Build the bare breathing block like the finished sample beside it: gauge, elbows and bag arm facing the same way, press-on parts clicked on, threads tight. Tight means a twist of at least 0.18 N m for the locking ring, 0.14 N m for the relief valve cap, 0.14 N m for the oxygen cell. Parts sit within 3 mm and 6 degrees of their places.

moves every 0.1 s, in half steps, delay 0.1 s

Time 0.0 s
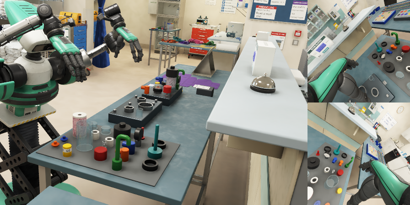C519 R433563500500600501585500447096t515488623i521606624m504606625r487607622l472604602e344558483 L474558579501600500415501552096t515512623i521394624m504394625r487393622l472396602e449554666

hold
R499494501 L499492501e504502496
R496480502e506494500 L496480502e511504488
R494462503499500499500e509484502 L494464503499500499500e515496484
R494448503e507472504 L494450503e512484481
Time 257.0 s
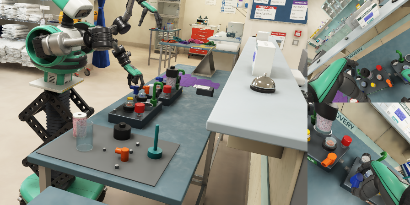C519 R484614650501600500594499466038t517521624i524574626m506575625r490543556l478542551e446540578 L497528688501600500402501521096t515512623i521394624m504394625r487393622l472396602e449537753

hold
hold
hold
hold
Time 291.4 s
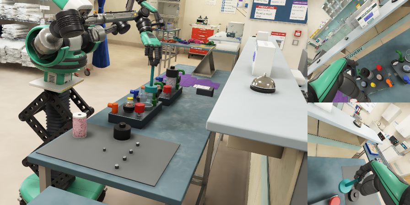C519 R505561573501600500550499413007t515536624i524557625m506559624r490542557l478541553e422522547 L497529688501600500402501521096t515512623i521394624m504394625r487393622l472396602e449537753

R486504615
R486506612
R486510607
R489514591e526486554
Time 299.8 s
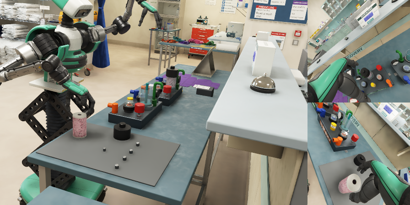C519 R430610536500600500599500517070t515505625i524589625m506590626r490540566l478539560e330588547 L496528688501600500402501521096t515512623i521394624m504394625r487393622l472396602e449537753

R500532500t500502500i500498500m500497500e484472499
R500534500t500504500i500495500m500495500e483474501
R500524500e492482500
R500514500t500504500i500495500m500495500
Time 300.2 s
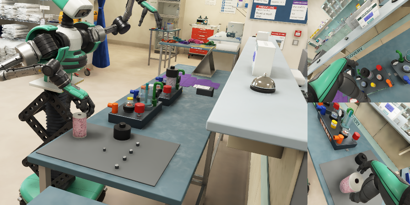C519 R430616536499600500599501517064t515507625i524586625m506586626r490540566l478539560e327584547 L496528688501600500402501521096t515512623i521394624m504394625r487393622l472396602e449537753

Rt500504500i500495500m500495500
Ri500495500m500495500
Rt500504500i500495500m500494500
Rt500504500i500495500m500500499
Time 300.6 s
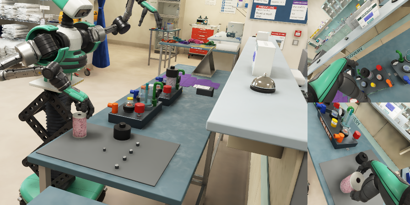C519 R430617536500600500599500517055t515511625i524581626m506581626r490540566l478539560e327583547 L497528688501600500402501521096t515512623i521394624m504394625r487393622l472396602e449537753

Rt500499500i500495500
Rt500503500i500499500m500497499
Rt501508499i499497499m500494499r500500498l500500498
R500496500t501513499i499496499m500493499r500500497l501500497
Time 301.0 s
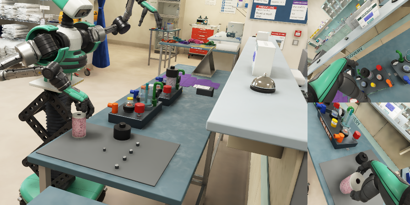C519 R430617536500600500599500517053t515511625i524579626m506580625r490540566l478539560e327583547 L496528688501600500402501521096t515512623i521394624m504394625r487393622l472396602e449537753

R500480500i499495499
R501456501t501512499i499493500m500493499r500500497l501501497
R501428501r500500497e513494482
R503404503t500512499l501500498e526492472
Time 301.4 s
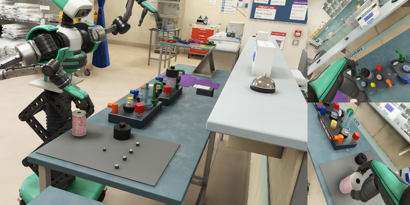C519 R431611536500600500599500517051t515512624i524578625m506579625r490540562l479540556e328582545 L497528688501600500402501521096t515512623i521394624m504394625r487393622l472396602e449537753

R506390505i500494499r500500497l500500498e535486462
R509386511e542476454
R513388515r500501497l500500498e548470451
R518388519e556460448
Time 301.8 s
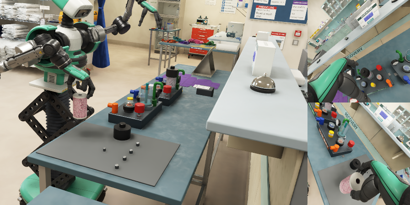C519 R432589538500600500599500517051t515512625i524578625m506578625r490540559l479540554e337578536 L496528688501600500402501521096t515512623i521394624m504394625r487393622l472396602e449537753

R528394529l500501498e566448446
R538402538r499501498
R553422555
R563444567
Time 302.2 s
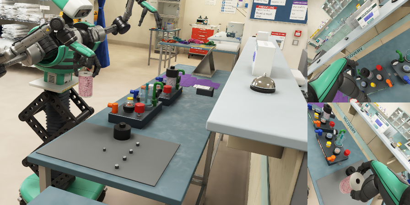C519 R439567544500600500599500517051t515512625i524578625m506578625r490541557l478541552e351566526 L496528688501600500402501521096t515512623i521394624m504394625r487393622l472396602e449537753

R572470575r500502499l500501499
R577488579
R580500582
R578502583
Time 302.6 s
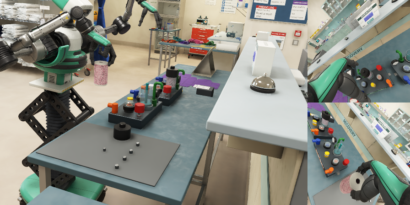C519 R454562560499600500598500517051t515512625i524578625m506578625r490543556l478542551e367552521 L496528688501600500402501521096t515512623i521394624m504394625r487393622l472396602e449537753

R577500582e588440502
R578498580e588436511
R578498580
R580500582
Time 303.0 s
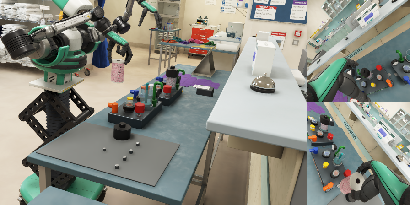C519 R471562577499600500598501517051t515512625i524578625m506578625r490543556l478542551e386539523 L497528688501600500402501521096t515512623i521394624m504394625r487393622l472396602e449537753

R580500582
R581500580
R578502578e588460552
R574506574e580466555
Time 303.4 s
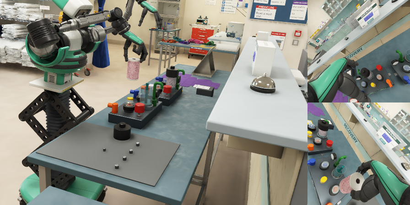C519 R488562594499600501598501517051t515512625i524578625m506578625r490543556l478542551e406530532 L497528688501600500402501521096t515512623i521394624m504394625r487393622l472396602e449537753

R562512563
R549520548
R529524527
R515524511
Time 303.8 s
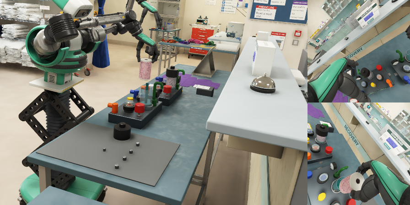C519 R500566607500600500598500517051t515512625i524578625m506578625r490543556l478542551e418528541 L497528688501600500402501521096t515512623i521394624m504394625r487393622l472396602e449537753

hold
hold
R499498499
hold
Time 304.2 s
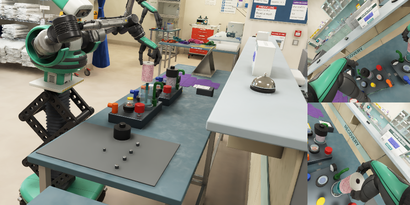C519 R501568607500600501598499517051t515512625i524578625m506578625r490543556l478542551e418528541 L497528688501600500402501521096t515512623i521394624m504394625r487393622l472396602e449537753

hold
hold
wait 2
R501500501497500500500
R503504503496500499500
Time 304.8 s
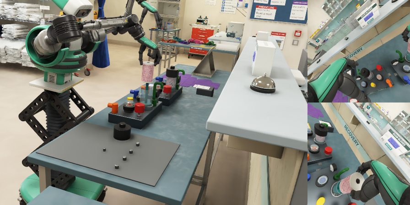C519 R501569607500600500599500517051t515512625i524578625m506578625r490543556l478542551e419528541 L497528688501600500402501521096t515512623i521394624m504394625r487393622l472396602e449537753

R503510503
R500516503
R499526501
R499532499
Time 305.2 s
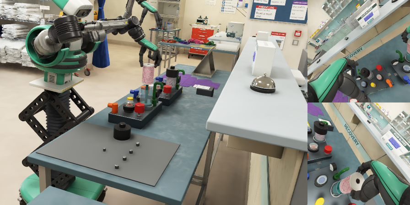C519 R501572608501600499598499517051t515512625i524578625m506578625r490543556l478542551e419529541 L497528688501600500402501521096t515512623i521394624m504394625r487393622l472396602e449537753

R500528500
R500524500e499500499
R499520501
R499516501
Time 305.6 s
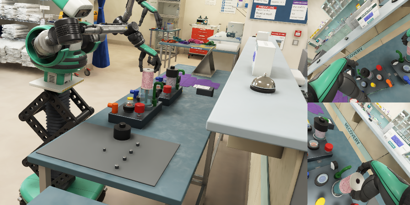C519 R501578608501600499598499517051t515512625i524578625m506578625r490543556l478542551e419530540 L497528688501600500402501521096t515512623i521394624m504394625r487393622l472396602e449537753

hold
hold
hold
R499514499
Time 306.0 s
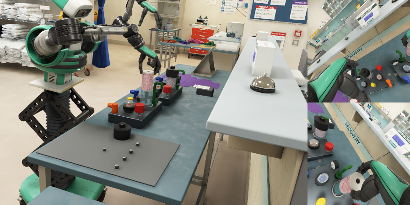C519 R501580608501600499598499517051t515512625i524578625m506578625r490543556l478542551e420531540 L497528688501600500402501521096t515512623i521394624m504394625r487393622l472396602e449537753

R499534499
R500550500
R500552500
R497552500
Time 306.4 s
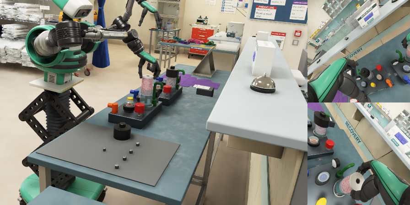C519 R501589608501600498598499517051t515512625i524578625m506578625r490543556l478542551e421535540 L497528688501600500402501521096t515512623i521394624m504394625r487393622l472396602e449537753

R499548501
R500536500
R499526501
Re500494503
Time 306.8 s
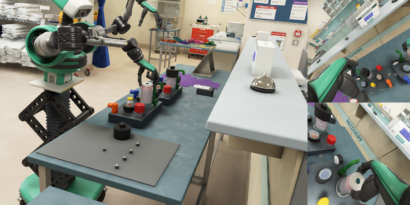C519 R501597608501600498598499517051t515512625i524578625m506578625r490543556l478542551e422538539 L497528688501600500402501521096t515512623i521394624m504394625r487393622l472396602e449537753

R497502500
R499498499
hold
hold
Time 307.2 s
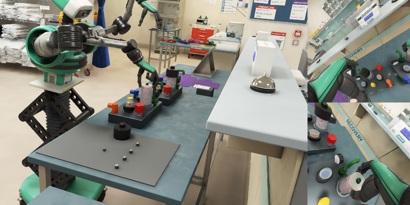C519 R501598608501600498598499517051t515512625i524578625m506578625r490543556l478542551e422537539 L497528688501600500402501521096t515512623i521394624m504394625r487393622l472396602e449537753

hold
R500500500t501506500i499497500m500497500
R500500500500498500500t501500500i500499500m500499500
Rt500499500i500501500m500501500
Rt500499500i500502500m500502500
R500500500500498500500t500498500i500503500m500503500
Rt500497500i500503500m500503500
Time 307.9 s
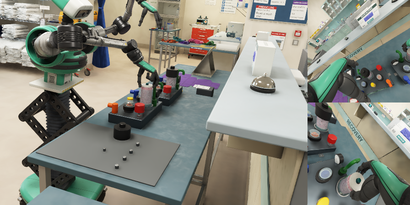C519 R501598608501600498598499518055t515510625i524580625m506580625r490543556l478542551e422537539 L497528688501600500402501521096t515512623i521394624m504394625r487393622l472396602e449537753

R500498500t500493500i500508500m500508500r500498504l500499503
R499494501500498500500t500495500
R499480501t500498500r500498507l501498506
R497466497500498500500l501499503
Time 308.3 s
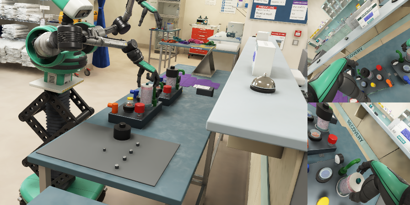C519 R501597608501600498598499520068t515504625i524587626m506587625r490541559l478541553e421537539 L497528688501600500402501521096t515512623i521394624m504394625r487393622l472396602e449537753

R492460482500494500500
R486464462500486500500r500500502l500500502
R478472436499480501500r500500502
R470480415499474501500t500502500i500498500m500497500r500500503l500499503
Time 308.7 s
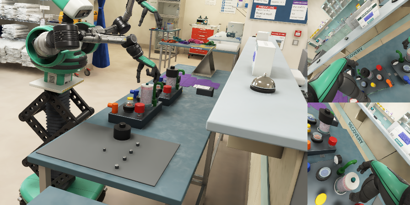C519 R499590603501600498596499526068t515505625i524588626m506588625r490541564l478540557e414537534 L497528688501600500402501521096t515512623i521394624m504394625r487393622l472396602e449537753

R465486402501472501500t500507500i500492500m500492500e420526451
R465492399501472501500t500511500i500488500m500488500e418526456
R465494399500472500500t500511500i500489500m500489500
R464500401499470501500t500509500i500495500m500495500
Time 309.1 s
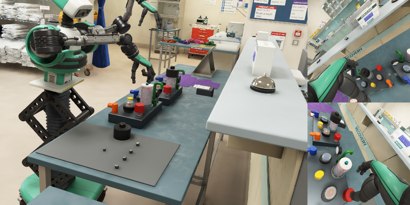C519 R492587583501600499590500544051t515513625i524579626m506579626r490541566l478539559e398543525 L496528688501600500402501521096t515512623i521394624m504394625r487393622l472396602e449537753

R465504399500470503500t500503500i500497500m500497500
R466510401500470503500t500503500
R467522404500472500500t500502499i499496499m500497499r500500499
R467534406500472500500t500501500i500499500m500499500r500499500
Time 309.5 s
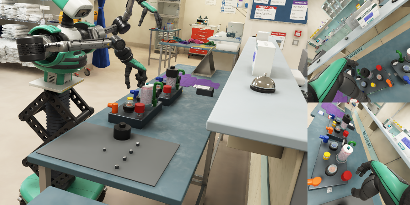C519 R485589562500600499578500562041t515519625i524575626m506575625r490541566l478539559e386549522 L497528688501600500402501521096t515512623i521394624m504394625r487393622l472396602e449537753

R470552415500470500500
R473566426499470501500
R481578444499472501500
R487584461500474500500e508510500
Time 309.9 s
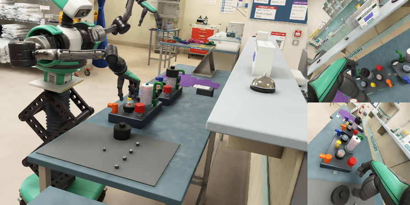C519 R478603544500600500562500578040t515519625i524574626m506574625r490540566l478539559e382554521 L496528688501600500402501521096t515512623i521394624m504394625r487393622l472396602e449537753

R493578478500478500500e516504501
R497564489500482500500
R497544497500488500500
R499530499500492500500
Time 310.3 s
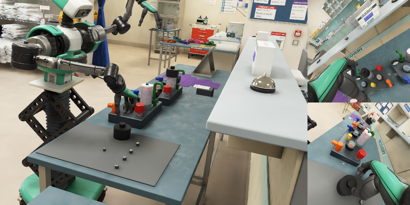C519 R477616541500600500552500586040t515519625i524574626m506574625r490540566l478539559e385555521 L497528688501600500402501521096t515512623i521394624m504394625r487393622l472396602e449537753

R500514500
R500504500
hold
hold
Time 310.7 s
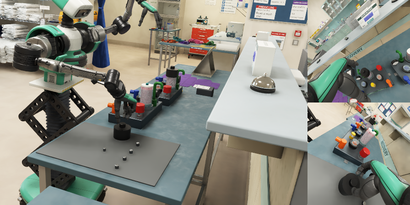C519 R476618541500600500550500587040t515519625i524574626m506574625r490540566l478539559e386555521 L497528688501600500402501521096t515512623i521394624m504394625r487393622l472396602e449537753

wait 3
R500516500
R500534500t500503500i500497500m500497500
R500536500t500506500i500494500m500495500
R500526500m500495500
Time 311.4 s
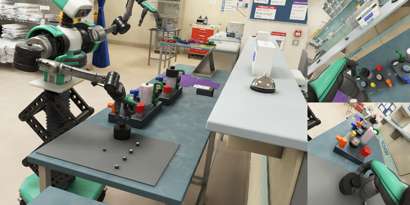C519 R476623541500600500550500587037t515520625i524572626m506572625r490540566l478539559e387556521 L496528688501600500402501521096t515512623i521394624m504394625r487393622l472396602e449537753

R500514500t500506500i500494500m500495500
Rt500505500i500494500m500495500
Rt500505500i500494500m500495500
Rt500505500i500494500m500495500
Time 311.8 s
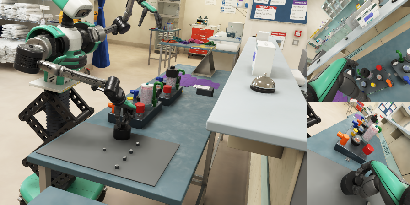C519 R477625541500600500550500587024t515527625i524565626m506566626r490540566l478539559e387557521 L497528688501600500402501521096t515512623i521394624m504394625r487393622l472396602e449537753

Rt500502499i499498499m500499499
Rt500511497i499494498m500496498r500501499l501501499
Rt502521493i498490497m500492496r500500497l501501498
Rt503527490i498487496m500488495l501501497
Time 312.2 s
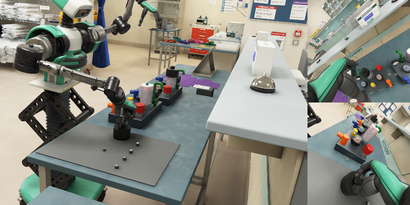C519 R477625541500600500550500587021t515528624i524564626m506565625r490540565l479539558e387557521 L497528688501600500402501521096t515512623i521394624m504394625r487393622l472396602e449537753

R499486501r500500497
R500466503i498486495m500488495r500500497l500500498
R502438504r500500497l500500498
R503414506m499487495r500500497l500500498
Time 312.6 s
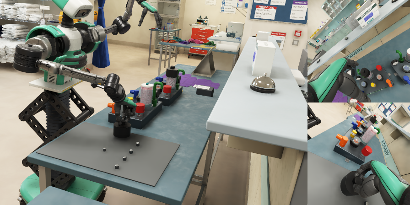C519 R477619541500600500550500587019t515530624i525563626m507565625r490540561l479540555e386556521 L497528688501600500402501521096t515512623i521394624m504394625r487393622l472396602e449537753

R503398511
R506392517t503525491r500501497l500501498
R508392527e510472501
R513396536e519470504
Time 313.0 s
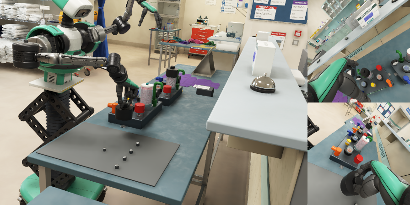C519 R478595545500600500550500587019t515529624i525563625m505564625r490541558l479541553e386552521 L496528688501600500402501521096t515512623i521394624m504394625r487393622l472396602e449537753

R519404550m500488495r500501498l500501498e527470509
R522416564e534470510
R527428577
R530446588r499501499
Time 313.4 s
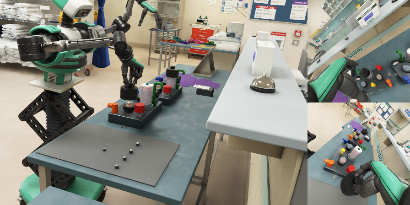C519 R483579557500600500550500587019t515529624i525563625m506564625r490541557l478542551e393545523 L497528688501600500402501521096t515512623i521394624m504394625r487393622l472396602e449537753

R532464598
R535480603
R537492605e558478526
R538500603e561476532
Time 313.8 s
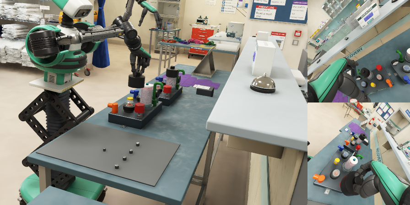C519 R490574578500600500550500587019t515529624i525563625m506564625r490542556l478542551e404541528 L496528688501600500402501521096t515512623i521394624m504394625r487393622l472396602e449537753

R537500602e558476535
R534502599e558482537
R530502591e551484536
R526506575e547490535
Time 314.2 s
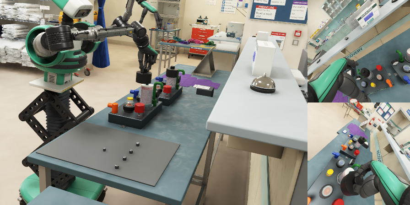C519 R498575598499600500550500587019t515529624i525563625m506564625r490542556l478542551e416537535 L497528688501600500402501521096t515512623i521394624m504394625r487393622l472396602e449537753

R521508554e531492526
R511514532
R505508515
hold
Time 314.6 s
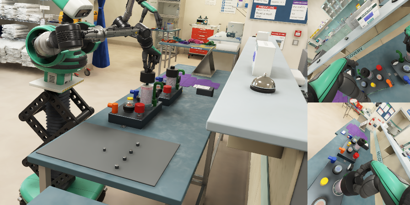C519 R501577607500600500550500587019t515529624i525563625m506564625r490542556l478542551e421536539 L497528688501600500402501521096t515512623i521394624m504394625r487393622l472396602e449537753

R500500500
hold
hold
hold
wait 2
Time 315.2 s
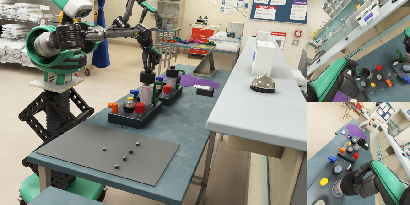C519 R501577607500600500550500587019t515529624i525563625m506564625r490542556l478542551e421536539 L497528688501600500402501521096t515512623i521394624m504394625r487393622l472396602e449537753

hold
R499502501503500500500
R500506503
R500514503
R499520501501500499500
R497522500t504525491i497485495r500501500
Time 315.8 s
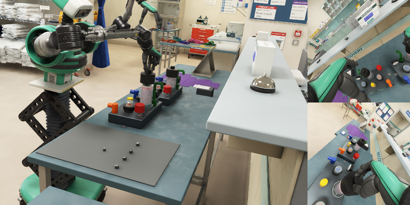C519 R501580607500600502550498587019t515529624i525563625m506564625r490542556l478542551e421538539 L497528688501600500402501521096t515512623i521394624m504394625r487393622l472396602e449537753

R500520500
R500520500
R500522500
R499522501
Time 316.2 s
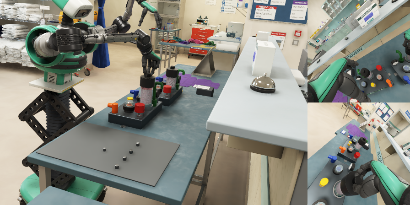C519 R501584607501600502550498587019t516529624i525563626m506564625r490543556l478542551e421540538 L497528688501600500402501521096t515512623i521394624m504394625r487393622l472396602e449537753

R500520500
R499516499
R499514499
R500510500
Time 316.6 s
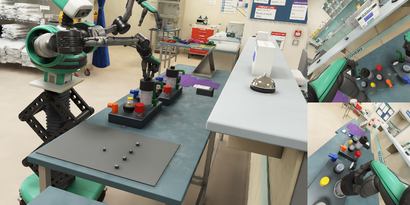C519 R501588607501600502550498587019t517529624i525563626m506564625r490543556l478542551e421541538 L497528688501600500402501521096t515512623i521394624m504394625r487393622l472396602e449537753

R500504500
hold
Rt502525491
hold
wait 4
